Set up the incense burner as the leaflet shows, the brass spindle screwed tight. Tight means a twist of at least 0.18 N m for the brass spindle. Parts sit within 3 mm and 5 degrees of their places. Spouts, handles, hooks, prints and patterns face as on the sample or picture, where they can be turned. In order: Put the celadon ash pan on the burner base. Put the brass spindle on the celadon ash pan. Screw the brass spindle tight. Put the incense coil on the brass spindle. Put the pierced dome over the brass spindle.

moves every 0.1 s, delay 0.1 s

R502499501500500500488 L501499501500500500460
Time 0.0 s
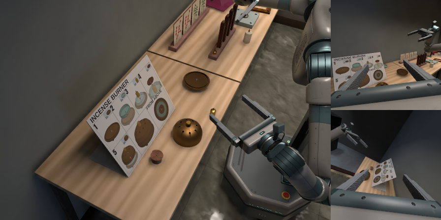C548 R564660537437529428424459550128e610697648 L557687427447507585584486553128e647746383

R499502501500501499500 L499501500498499499460
R495506502501504497500 L496505500495497498460
R487514502501507494500 L489512500491494496487
R479522503502509492500 L482520499487492494500
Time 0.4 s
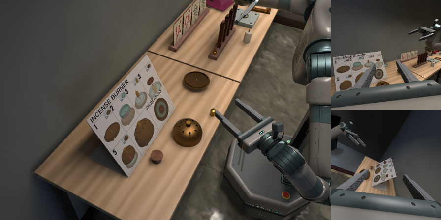C548 R561662537435532431424461553116e609697647 L555689427444514582581487557075e647744382

R470533504502511490500 L473529498485491493500
R462541506502512490500 L466537498485490492500
R456548506502512489500 L460544497485490491500
R453551507501512489500 L456548497485490491500
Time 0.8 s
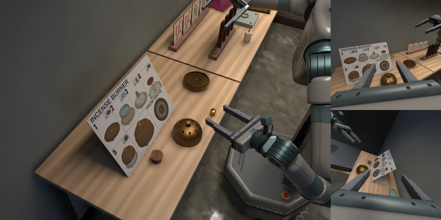C548 R550673539432540439427468561116e607702643 L545699426439530574575490566075e646739377

R451553507501513489500 L454550496485490490500
R451554507501513490500 L453551496485490490500
R451554507501513490500 L453551496486491490500
R500499503500500500500 L504496502501501501500
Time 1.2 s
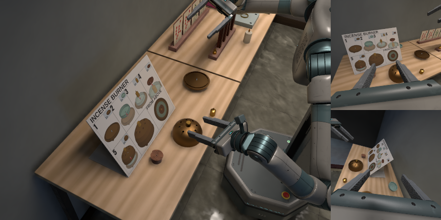C548 R540684540429546446431473567116e606707639 L528718425437549560566493575075e640733372

L519477504505503504500
hold
L509489502
hold
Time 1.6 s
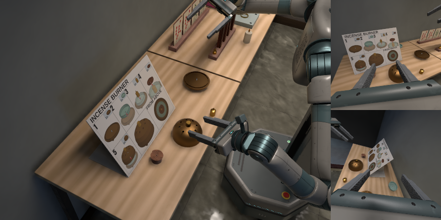C548 R539684541429546446431473567116e606707639 L534711426437543564568492572075e643735373

R502498499
Re503487509
Re507475520
Re509462527
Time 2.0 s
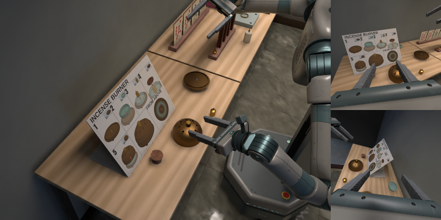C548 R539683540429546446431473567116e606703641 L534711425437542565569492572075e643735373

Re510456528
Re510453526
Re510452523
Re510452520
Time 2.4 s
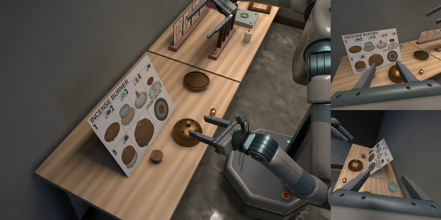C548 R539683541429546447431473567116e609688650 L534711425437542565569492572075e643735373

Re510452518
Re510453516
Re509454512
Re509453509 Le499500500
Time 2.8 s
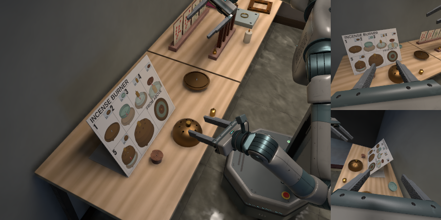C548 R539683541429546446431473567116e612673655 L534711425437542565569492572075e643735373

Re509453508
Re508453504
Re508455503
Re507454499
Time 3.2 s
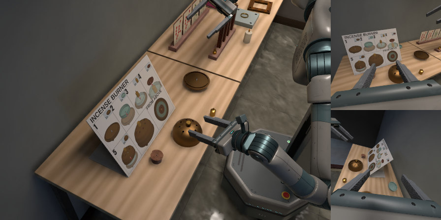C548 R539683541429546446431473567116e615658657 L534711425437542565569492572075e643735373

R502499501500500500500e506462498
Re504474498
hold
hold
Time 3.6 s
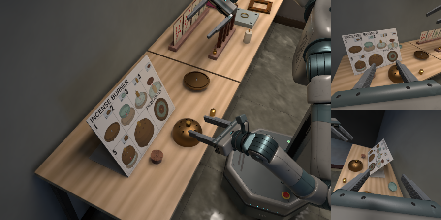C548 R539683541429546446431473567116e617648656 L534711425437542565569492572075e643735373

R501500501
hold
hold
R498503501500502498500 L498503500497499498500
R494508501500505496500 L493508500495497496500
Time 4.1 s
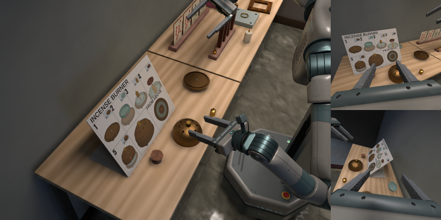C548 R538684541429546447431473568116e616648656 L534711425437543564568492572075e643735373

R487515502500507494500 L486516500492495494500
R480523503500509493500e481506486 L478524499490493492500
R471532504500510492500e477510483 L469534498489492491500
R465539505500511492500e474515480 L462541497488492490500
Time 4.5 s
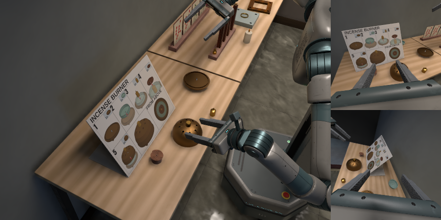C548 R534689541429551452435477573116e611650652 L529717425437552557564494577075e638729369

R460545505500511491500e472520478 L457547496489492490500
R457548505500511491500e472522477 L454550496489492489500
R456549506500511492500e472524475 L454550496489492489500
R456550506500511492500e473525474 L457547496489492489500e452478498
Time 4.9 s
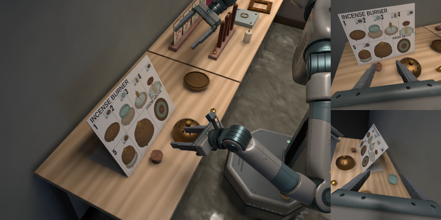C548 R520704543429558461442484580116e602656645 L514732424440566545557496582075e625722366

R456551506500511492500e474526474 L463540497490492489500
R456550505500511492500e473526470 L470534497490493489500
R455550505499511492500e474526470 L478524497492494490500
R456550505499512492500e475524467 L485516497493495492500
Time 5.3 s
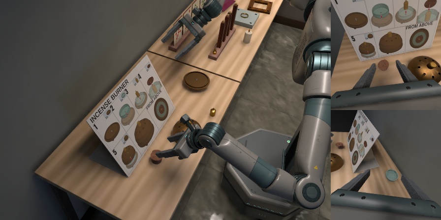C548 R503722544431566470452490587116e594664636 L501747423447579531549499587075e611715366

R455551506499512492500 L492508498496496495500
R456548506499512492500
R458546505499512492500 L500500500499499499500
R461543505499512493500
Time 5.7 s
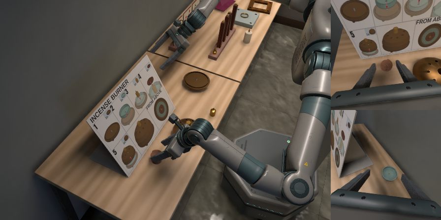C548 R488739546434572478463495593116e586672625 L499749422450582526546500589075e606714367

R466538504499512493500
R472531504499511493500e484515463 L501498501
R480522503499510494500
R486514502499509495500
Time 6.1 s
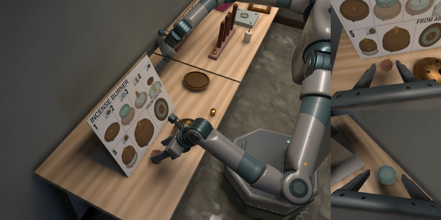C548 R479750547438577485474498596116e581678613 L499749422450583526546500589075e606714367

R493508501
R497503501
hold
hold
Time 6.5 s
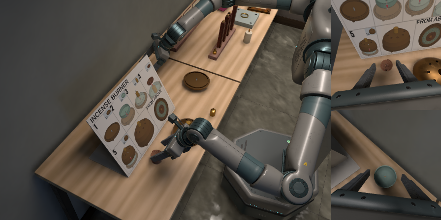C548 R476753547440579488480500598116e579679609 L499749423450583526546500589075e606714367

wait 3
R502498501 L502498501
R502498502
L502497501
R502498501
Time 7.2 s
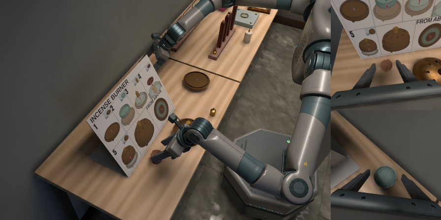C548 R476753547440579488480500598116e579679610 L499749423450583526546500589075e606714367

hold
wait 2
R500502500
R499505500
R497511499
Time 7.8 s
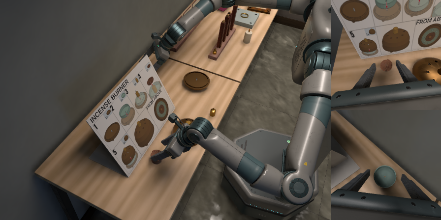C548 R476753547440579488480500598116e579679609 L499749423450583526546500589075e606714367

R495515499
R495516499
R496514499500500500490
R498510499
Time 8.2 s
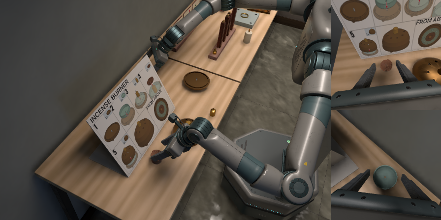C548 R474758547440579488480500598116e579683607 L499749423450583526546500589075e606714367

R498507500
hold
hold
hold
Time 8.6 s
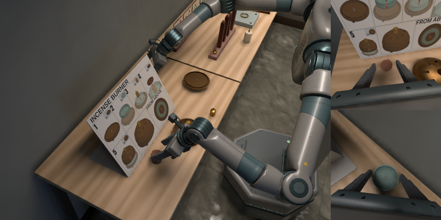C548 R473760546440579488480500598106e579684605 L499749423450583526546500589075e606714367

R501499501500500500485
hold
hold
hold
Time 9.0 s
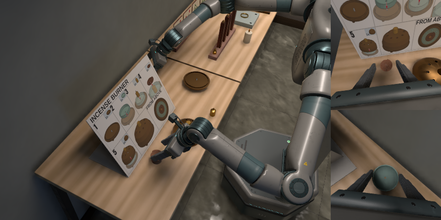C548 R473761547440579488480500598095e579684605 L499749423450583526546500589075e606714367

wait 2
R502493500
R504487500
R511478499
R522472498500499500500
R539472497500498500500e509480528
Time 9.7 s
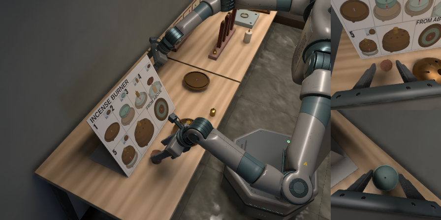C548 R475755546440579488480500598095e579681608 L499749423450583526546500589075e606714367

R554476495499497500500e513481535
R565482494500497500500e516486537
R572487493500497500500e516491534
R575490492500497499500e516494531
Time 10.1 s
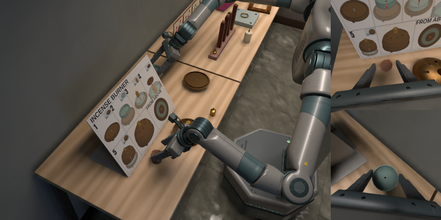C548 R497748544440579486477499597095e584676620 L499749423450583526546500589075e606713367

R576492492500497499500e516498528
R576493493500497499500e515498525
R576494493499497499500e514501521
R573495493499497499500e512502517
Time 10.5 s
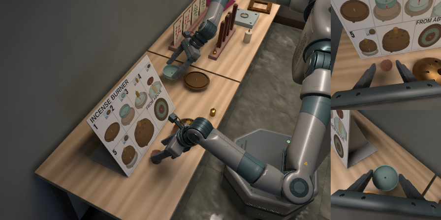C548 R518746542441579484474499597095e589675629 L499749423450583526546500589075e606714367

R569497493500497499500e510504514
R561500494500497500500e508507510
R551503495500497500500e506509506
R537506496e504510504
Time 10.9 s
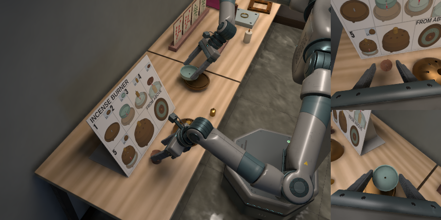C548 R539746540441579482471500596095e592677634 L499749423450583526546500589075e606714367

R524507498500498499500e503508503
R514506499e501505500
hold
hold
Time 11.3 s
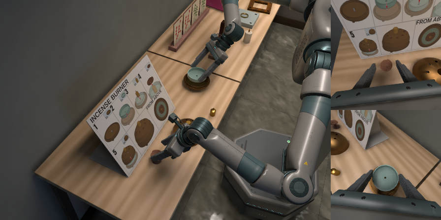C548 R544748539442579482469500595095e593678634 L499749423450583526546500589075e606714367

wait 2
R501499500
R501501500
R501504500
R501506501
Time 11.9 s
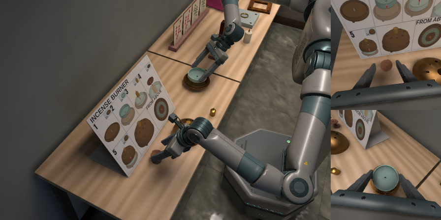C548 R544749539442579481469500595095e593679634 L499749423450583526546500589075e606714367

R501506501
R501506501
R501506501
R501506500
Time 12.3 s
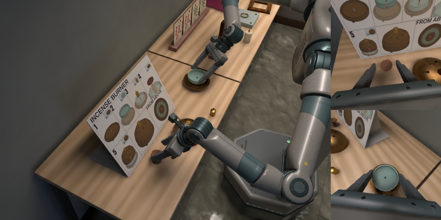C548 R544751539442579481469500595095e593681634 L499749423450583526546500589075e606714367

R501506500
R501507500
R501506501
R501504501
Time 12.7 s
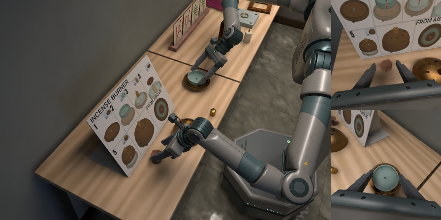C548 R544754539442579481469500595095e594683634 L499749423450583526546500589075e606714367

hold
hold
hold
R501500500500500500514
R501499500
